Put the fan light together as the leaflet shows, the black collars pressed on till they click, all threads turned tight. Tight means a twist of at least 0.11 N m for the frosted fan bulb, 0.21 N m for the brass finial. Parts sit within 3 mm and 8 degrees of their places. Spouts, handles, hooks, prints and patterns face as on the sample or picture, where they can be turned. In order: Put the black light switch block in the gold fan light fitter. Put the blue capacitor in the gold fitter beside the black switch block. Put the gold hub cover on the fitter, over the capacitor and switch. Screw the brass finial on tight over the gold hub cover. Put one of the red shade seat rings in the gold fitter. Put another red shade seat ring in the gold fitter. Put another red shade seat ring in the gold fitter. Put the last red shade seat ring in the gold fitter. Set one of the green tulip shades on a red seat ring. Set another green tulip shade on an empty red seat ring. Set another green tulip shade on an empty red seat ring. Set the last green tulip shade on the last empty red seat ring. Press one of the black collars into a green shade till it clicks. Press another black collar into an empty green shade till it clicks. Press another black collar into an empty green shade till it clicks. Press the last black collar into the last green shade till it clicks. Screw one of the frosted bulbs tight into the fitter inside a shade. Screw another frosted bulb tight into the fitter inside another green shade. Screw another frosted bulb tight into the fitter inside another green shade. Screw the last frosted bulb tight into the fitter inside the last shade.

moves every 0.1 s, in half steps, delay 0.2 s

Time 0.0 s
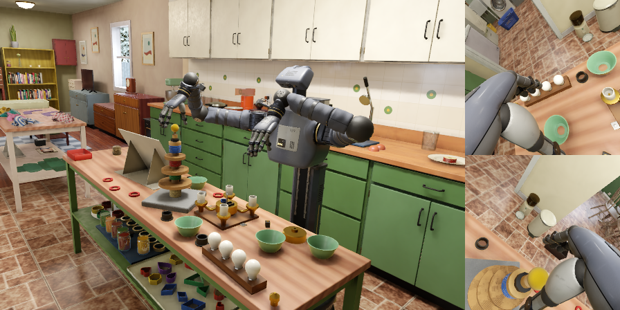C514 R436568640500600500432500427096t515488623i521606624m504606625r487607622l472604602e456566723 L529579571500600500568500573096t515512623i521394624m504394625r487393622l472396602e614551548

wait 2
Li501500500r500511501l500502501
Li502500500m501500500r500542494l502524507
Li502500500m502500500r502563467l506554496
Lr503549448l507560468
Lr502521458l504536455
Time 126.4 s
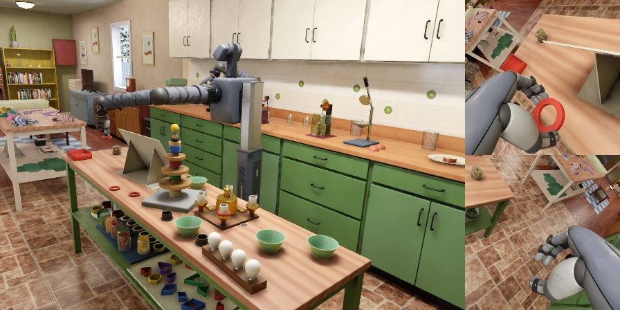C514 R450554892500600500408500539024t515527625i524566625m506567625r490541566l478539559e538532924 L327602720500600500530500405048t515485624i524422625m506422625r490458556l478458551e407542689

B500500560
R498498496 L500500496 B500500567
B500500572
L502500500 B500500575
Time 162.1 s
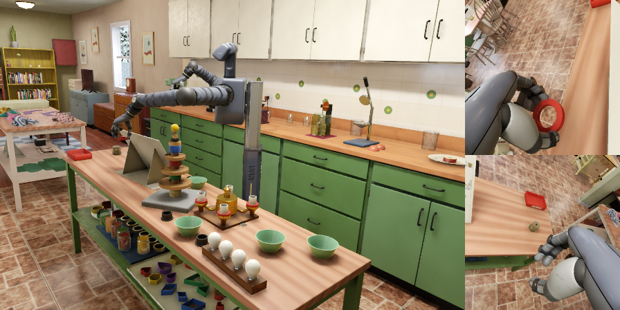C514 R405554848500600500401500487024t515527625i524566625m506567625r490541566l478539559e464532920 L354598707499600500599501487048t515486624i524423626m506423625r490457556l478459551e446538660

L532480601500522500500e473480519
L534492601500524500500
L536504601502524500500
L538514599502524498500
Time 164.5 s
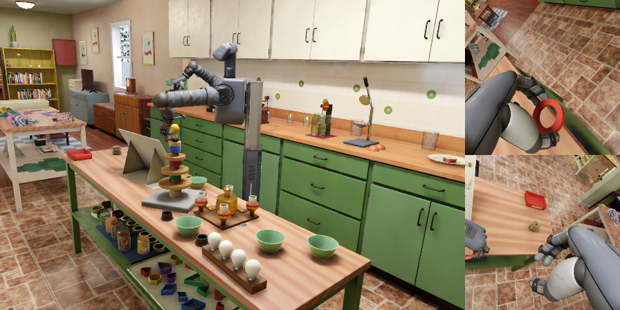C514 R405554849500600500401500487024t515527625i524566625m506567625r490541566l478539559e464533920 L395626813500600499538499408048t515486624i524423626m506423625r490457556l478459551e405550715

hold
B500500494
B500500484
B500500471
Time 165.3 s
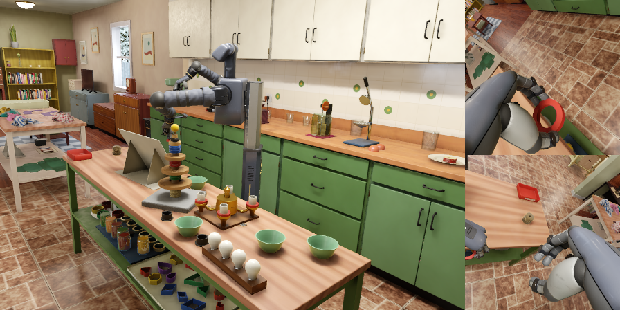C514 R411554858500600500400500497024t515527625i524566625m506567625r490541566l478539559e474533923 L398626824500600500529500404048t515486624i524423626m506423625r490457556l478459551e400551723

R502500500 B500500427
B500500424
B500500421
B500500421
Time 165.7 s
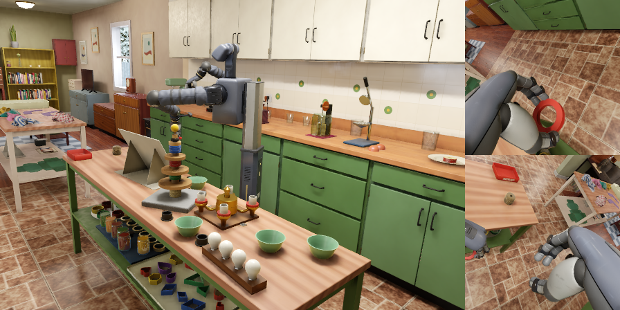C514 R428554876500600500401500517024t515527625i524566625m506567625r490541566l478539559e501533927 L408626845500600500509500400048t515486624i524423626m506423625r490457556l478459551e389551745

L502500500 B500500422
B500500425
B500500430
B500500437
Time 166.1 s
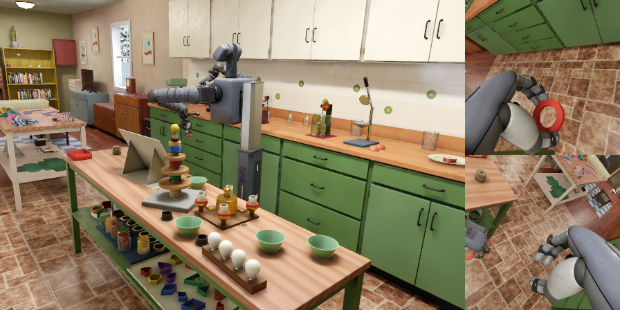C514 R451554892500600500408500539024t515527625i524566625m506567625r490541566l478539559e534533925 L424626867500600500486500401048t515486624i524423626m506423625r490457556l478459551e383551774

B500500445
B500500454
L498500498 B500500465
B500500477
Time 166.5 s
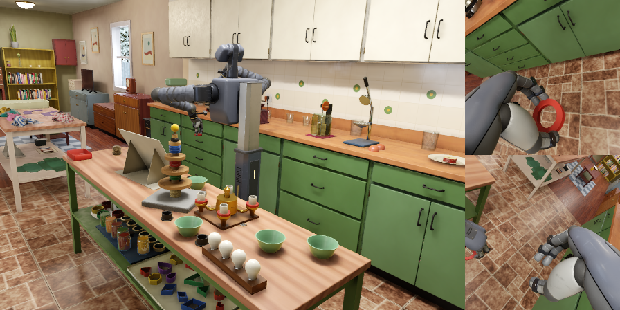C514 R471554901500600500417500555024t515527625i524566625m506567625r490541566l478539559e560533917 L440626881500600500468500405048t515486624i524423626m506423625r490457556l478459551e383551798

R496500498 L496500498 B500500489
Lt500482497i500509498m500509498 B498500497
B492500501
R500498498 L500498498 B485500501
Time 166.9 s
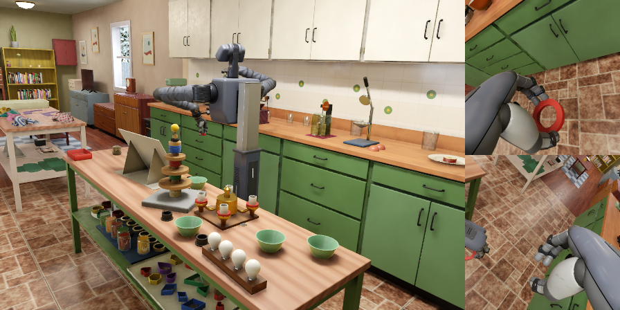C514 R478554903500600500420500560024t515527625i524566625m506567625r490541566l478539559e570533913 L446626884500600500463499407048t515486624i524423626m506423625r490457556l478459551e384551807

L504496496502500500500 B477500500
R506496494 B470500500
B464500500
B458500500
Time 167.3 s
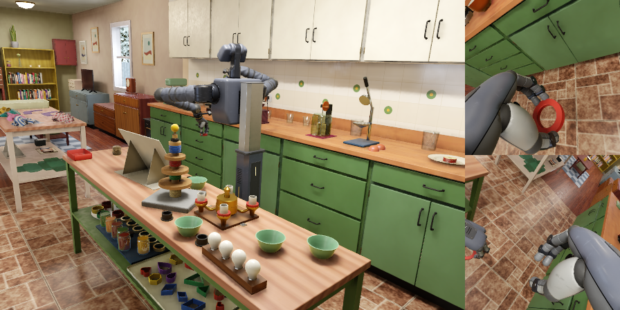C514 R482554897500600500420500560024t515527625i524566625m506567625r490541566l478539559e573533909 L450626879500600500463500407048t514487624i524424625m506423625r490457556l478459551e387551803

B452500499
B446500499
B441500499
B437500499
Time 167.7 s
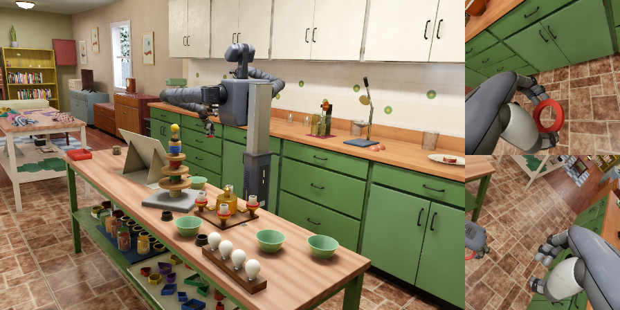C514 R494554883500600500420500560024t515527625i524566625m506567625r490541566l478539559e584533895 L462627865500600500463500407048t514487624i524424625m506423625r490457556l478459551e399551789

Lt502481498 B434500499
B431500499
B429500499
B427500499
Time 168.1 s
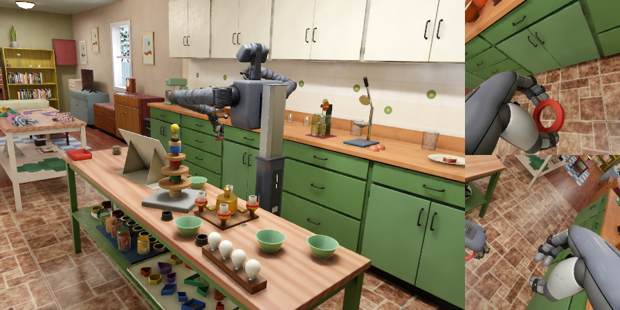C514 R513554862500600500420500560024t515527625i524566625m506567625r490541566l478539559e602533875 L481626844500600500463500407048t515487624i524424625m506423625r490457556l478459551e416551769

B426500499
B426500499
B428500499
B430500499
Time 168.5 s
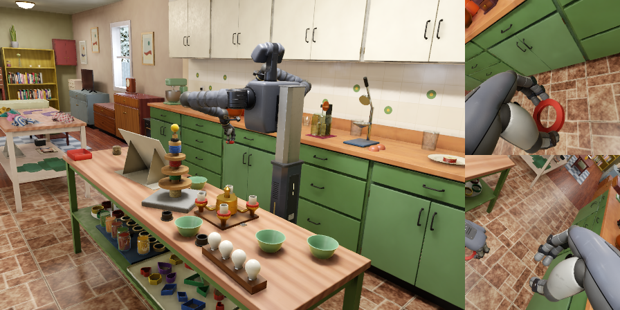C514 R533554838500600500420500561024t515527625i524566625m506567625r490541566l478539559e623533851 L501626820500600500462500407048t515487625i524424625m506423625r490457556l478459551e436551746

B432500499
B434500499
B437500499
B442500500
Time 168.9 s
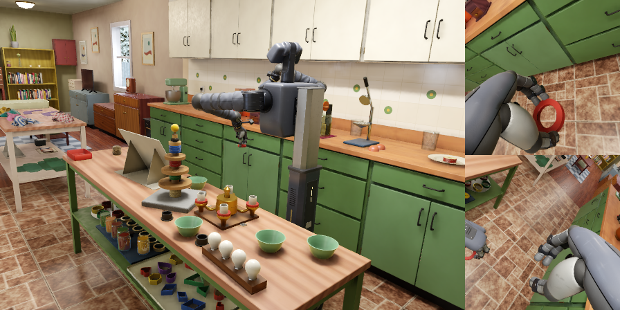C514 R553554816500600500421500561024t515527625i524566625m506567625r490541566l478539559e643533828 L521626798500600500462500407048t515487625i524424625m506423625r490457556l478459551e456551723

B447500500
Lt503481497i498509499 B453500500
B459500499
B465500499
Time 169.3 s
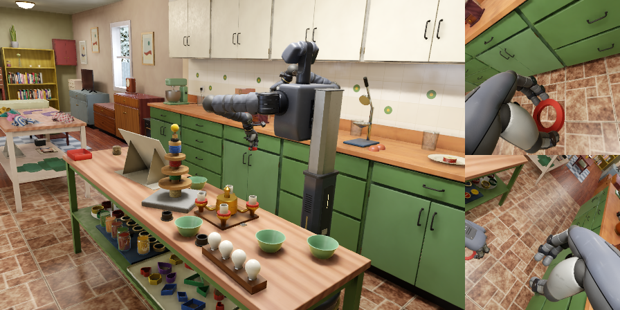C514 R569554797500600500421500561024t515527625i524566625m506567625r490541566l478539559e659533809 L537626779500600501462500408048t515487625i524424625m506423625r490457556l478459551e473551704

B471500499
B479500500
Lt500482497m500508499 B486500500
B493500500
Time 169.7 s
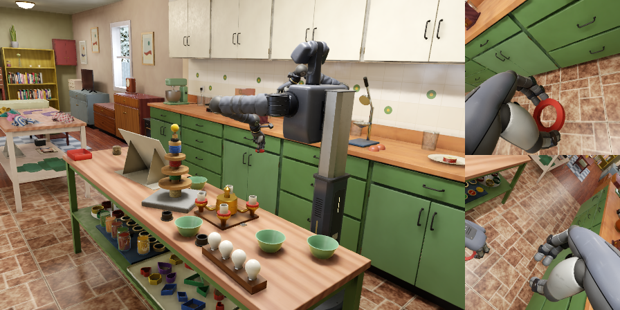C514 R579554786500600500421500561024t515527625i524566625m506567625r490541566l478539559e669533797 L547626768500600501462500408048t517486625i524423625m506423625r490457556l478459551e483551693

B498500503
B501500509
B501500517
B500500526
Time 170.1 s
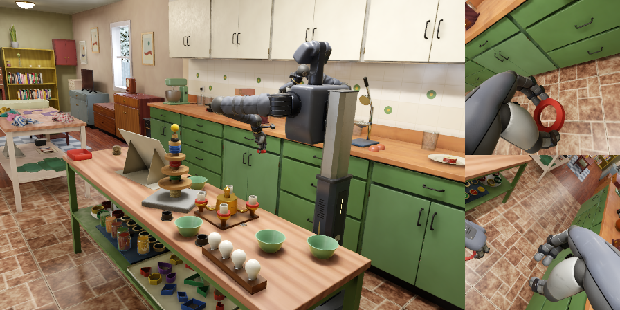C514 R580554784500600500421500561024t515527625i524566625m506567625r490541566l478539559e672533794 L548626766500600500462500407048t516486625i524423625m506423626r490457556l478459551e485551690

R498498496 L498498498 B500500534
B500500541
L498500498t499482497m500509498 B500500547
B500500553
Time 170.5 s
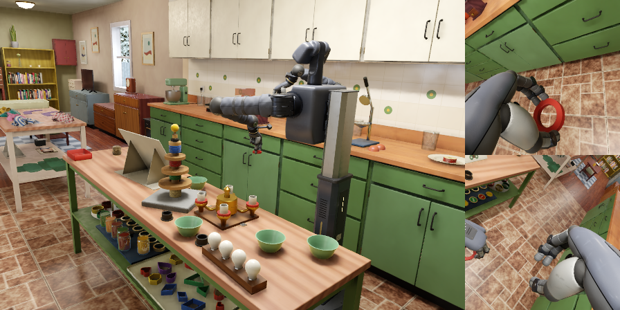C514 R570554781500600500416500554024t515527625i524566625m506567625r490541566l478539559e663533798 L540626761500600500470500405048t516486625i524423625m506423626r490457556l478459551e484551681

L498500498 B500500560
R498500498 B500500565
B500500570
B500500574
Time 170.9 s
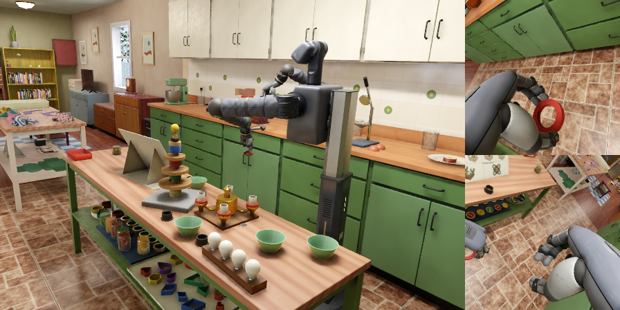C514 R552554774500600500408500539024t515527625i524566625m506567625r490541566l478539559e642533805 L525626748500600500486500401048t515486624i524423625m506423626r490457556l478459551e483551661

B500500578
B500500581
B500500583
L500500498 B500500585
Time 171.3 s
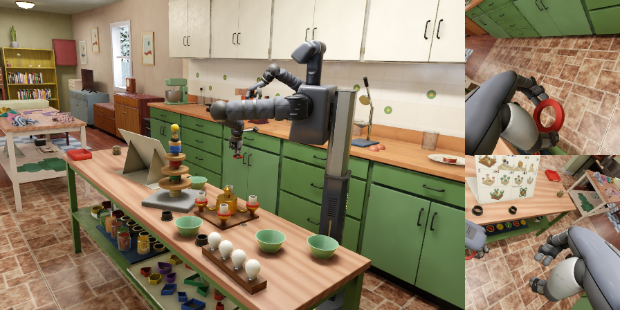C514 R530554758500600500402500518024t515527625i524566625m506567625r490541566l478539559e611533809 L509626728500600500508500400048t515486624i524423625m506423626r490457556l478459551e488551634

B500500585
B500500585
B500500584
B500500582
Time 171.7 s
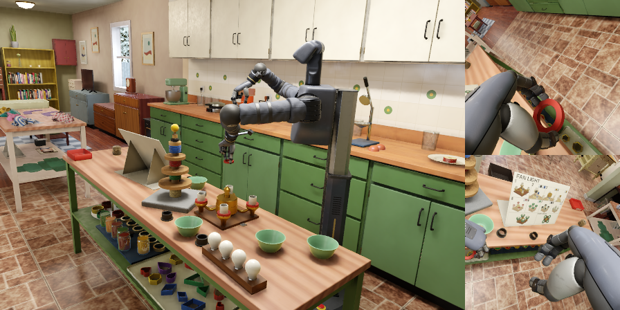C514 R510554735500600500400500493024t515527625i524566625m506567625r490541566l478539559e576533805 L498626701500600500533500406048t515486624i524423625m506423626r490457556l478459551e500551605

B500500580
B500500576
B500500572
B500500567
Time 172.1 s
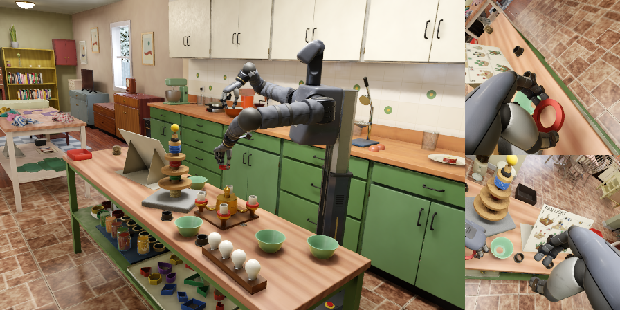C514 R496554710500600500405500469024t515527625i524566625m506567625r490541566l478539559e544533793 L493626673500600500555500416048t515486624i524423625m506423626r490457556l478459551e519551581

B500500562
Lt502482497 B500500556
B500500550
L500500502 B500500543
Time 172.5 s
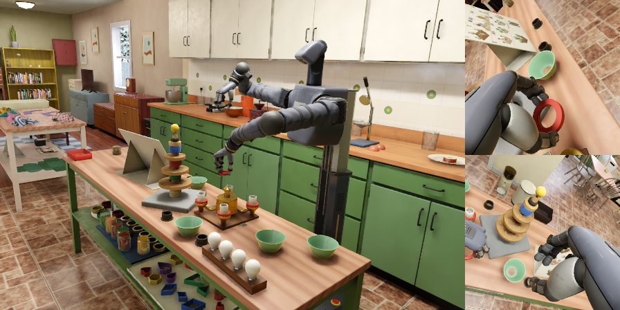C514 R491554687500600500413500451024t515527625i524566625m506567625r490541566l478539559e520533777 L495626650500600500570500429048t515486624i524423625m506423626r490457556l478459551e539551564

B500500536
B500500528
R500500504 L500498502 B500500521
B500500512
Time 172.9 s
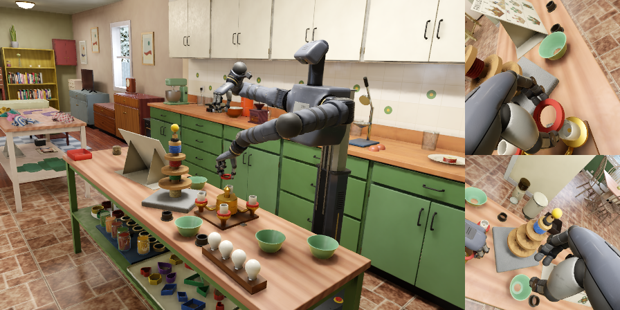C514 R489554672500600500419500441024t515527625i524566625m506567625r490541566l478539559e507533765 L498626637500600500578500438048t516486624i524423625m506423626r490457556l478459551e553551556

L500498504
hold
L500500502
hold
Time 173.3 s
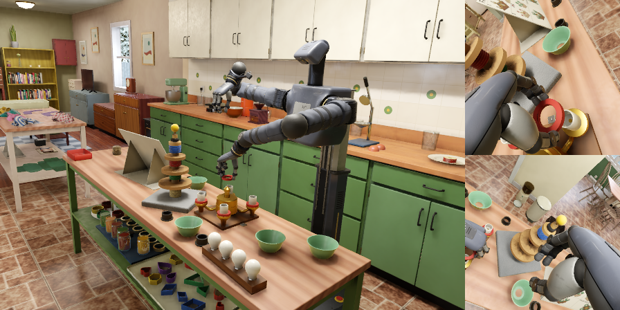C514 R489554669500600500421500438024t515527625i524566625m506567625r490541566l478539559e503533761 L499626634500600500580500440048t516486624i524423625m506423626r490457556l478459551e558551554

hold
L502508500
L506516502
L508524504500502500500
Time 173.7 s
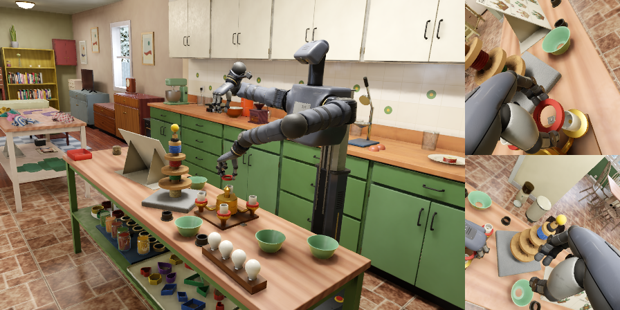C514 R489554669500600500421500438024t515527625i524566625m506567625r490541566l478539559e503533761 L499626634500600500580500440048t516486624i524423625m506423626r490457556l478459551e557551554

L508528504
L508526504500502500500
L506520504500502500500
L504510502
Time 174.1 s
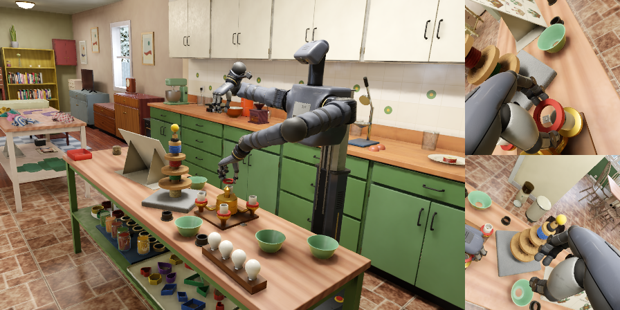C514 R489554669500600500421500439024t515527625i524566625m506567625r490541566l478539559e503533761 L500632635500600500579500439048t516486624i524423625m506423626r490457556l478459551e558554554

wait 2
L500500500
hold
L500504500
L500508502
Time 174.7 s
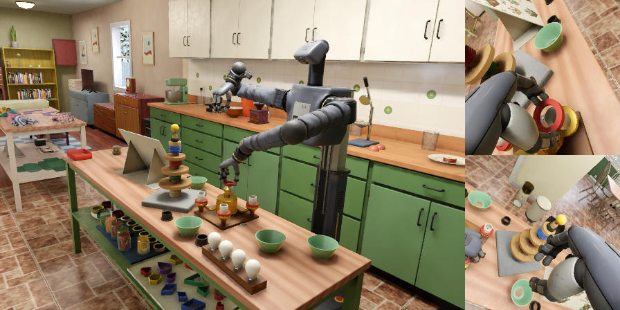C514 R489554669500600500421500439024t515527625i524566625m506567625r490541566l478539559e503533761 L501634635500600500579500439048t516486624i524423625m506423626r490457556l478459551e558556555

L500510502500500498500
L500510502
L500510502
L500512500
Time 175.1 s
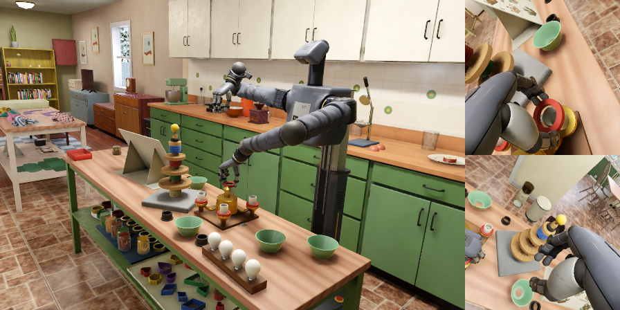C514 R489554669500600500421500439024t515527625i524566625m506567625r490541566l478539559e503533761 L501635635501600500579500439048t516486624i524423625m506423626r490457556l478459551e557557555

L500510500
L500510500
L500510500
L500512500
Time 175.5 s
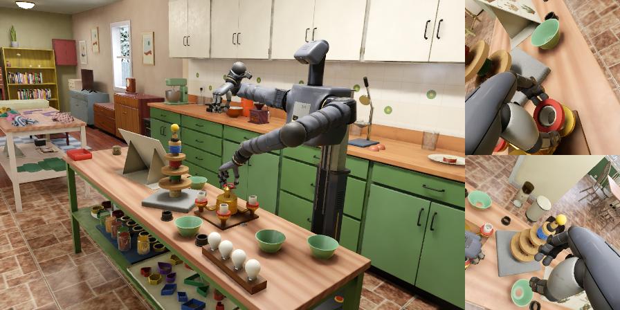C514 R489554669500600500421500439024t515527625i524566625m506567625r490541566l478539559e503533761 L501638635501600500579500439048t516486624i524423625m506423626r490457556l478459551e557559556

L500510500
L500510500
L500510500
L502510500t500482497m500510497
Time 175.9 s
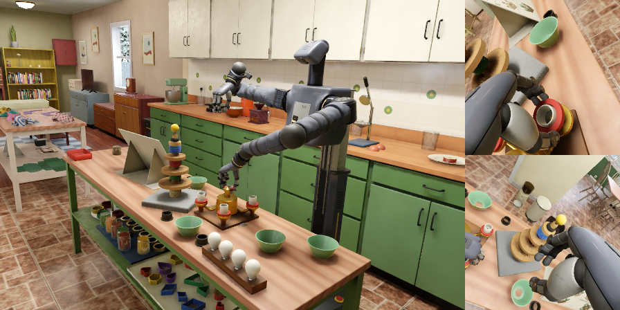C514 R489554669500600500421500439024t515527625i524566625m506567625r490541566l478539559e503533761 L501640635501600500579500439048t516486624i524423625m506423626r490457556l478459551e557561556

L502510500
L500512500
L500512500
L500510500
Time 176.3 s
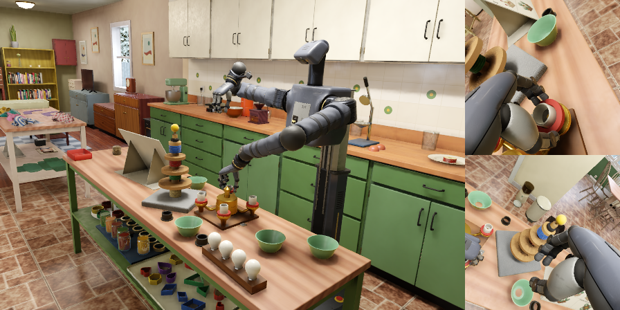C514 R489554669500600500421500439024t515527625i524566625m506567625r490541566l478539559e503533761 L501642635501600500579500439048t515487624i524423625m506423625r490457556l478459551e558562557

L500510500
L500510500
L500510500e496500504
L500510500
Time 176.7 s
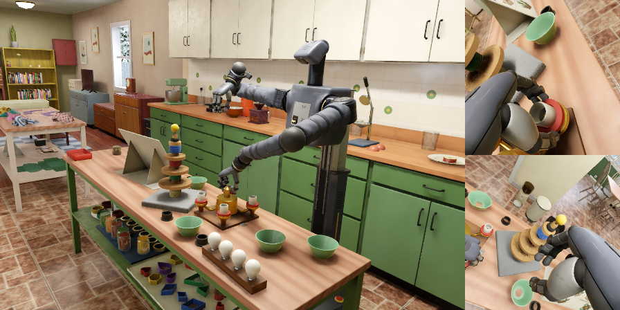C514 R489554669500600500421500439024t515527625i524566625m506567625r490541566l478539559e503533761 L501645636501600500579500439048t515487624i524423625m506423625r490457556l478459551e558564557

hold
hold
hold
Lt501486498i500506499m500506498
Lt500495500i500502500m500502500
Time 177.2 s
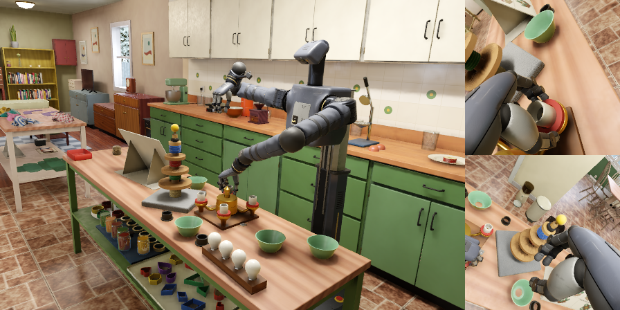C514 R489554669500600500421500439024t515527625i524566625m506567625r490541566l478539559e503533761 L501646635500600500579500439049t515487624i524424625m506424625r490457556l478459551e557564558

Lt500501500i500499500m500499500
Lt500502500i500498500m500498500
Lt500503500i500497500m500497500
Lt500504500i500496500m500496500
Lt500505500i500493500m500493500r500502503l500501504
Lt500502500i500494500m500494500r500501503l500501503
Lr500502506l501502506
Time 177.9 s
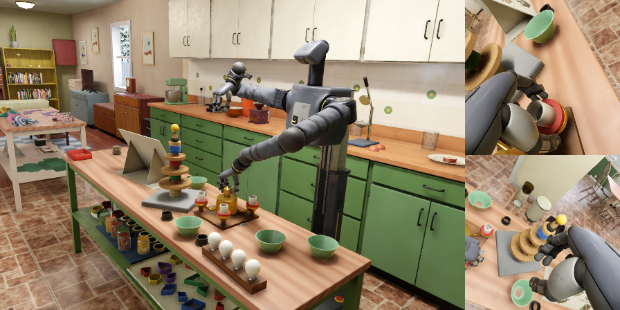C514 R489554669500600500421500439024t515527625i524566625m506567625r490541566l478539559e503533761 L501646635501600500579500439058t515492624i524419625m506419625r490457556l478459551e557564558

Lr500500504l501500503
Lr500500503l500499503
L500498500r500500502l500500502
L500496500r500500502
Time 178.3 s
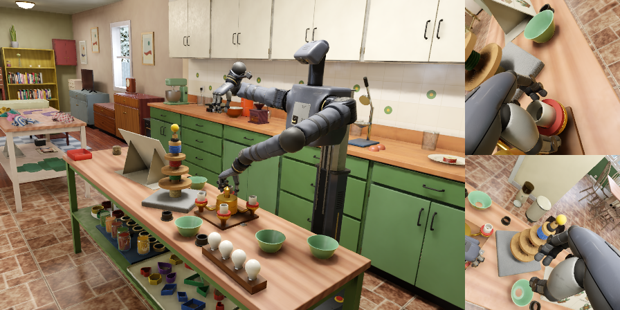C514 R489554669500600500421500439024t515527625i524566625m506567625r490541566l478539559e503533761 L501646636501600500579500439064t515493624i524414625m506414625r490458562l478460557e557564558

L502486500
L502476498r500501501l501500501
L500466498r500501501
L502460498t500504500i500496500m500496500l501501501
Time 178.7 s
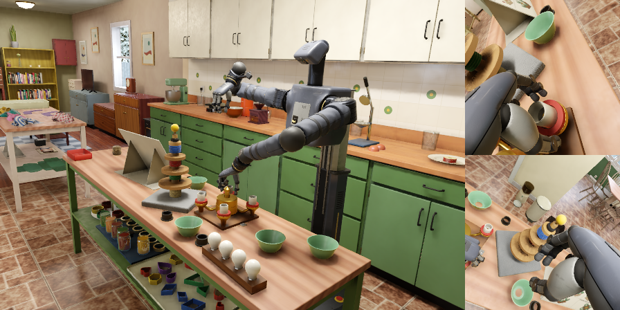C514 R489554669500600500421500439024t515527625i524566625m506567625r490541566l478539559e503533761 L501644636501600500579500439064t515493624i524414625m506414625r490458564l478460559e557564557

L516454487498492500500t500512500i500487500m500487500r500501501
L533452473500482500500t500517499i500484500m500483500
L556462454500474500500
L572474439500468500500i500495499e570502441
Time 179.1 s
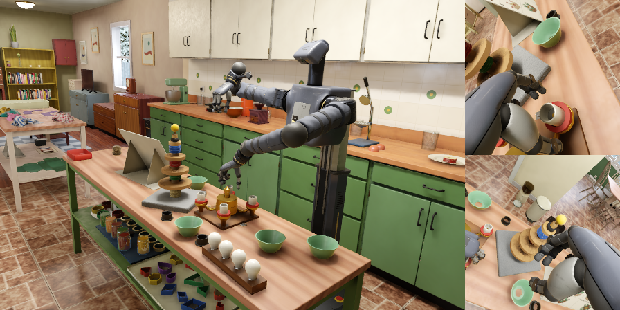C514 R489554669500600500421500439024t515527625i524566625m506567625r490541566l478539559e503533761 L503635634500600499581499442082t515501625i524404626m506405626r490460566l479461560e559559554

L577484431500464500500e578504443
L573490427500464500500
L571496423500464498500
L569500421500464498500
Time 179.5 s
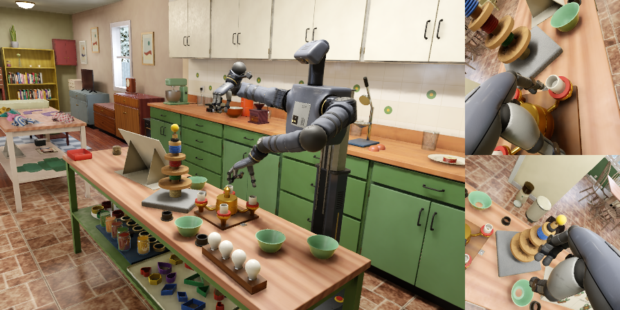C514 R489554669500600500421500438024t515527625i524566625m506567625r490541566l478539559e503533761 L518630621500600500593500463096t515511623i524398625m506396625r490460566l479461560e573559543

L569504419500464500500e599500462
L567506417500464500500
L563510415500466498500
L561512416500466498500
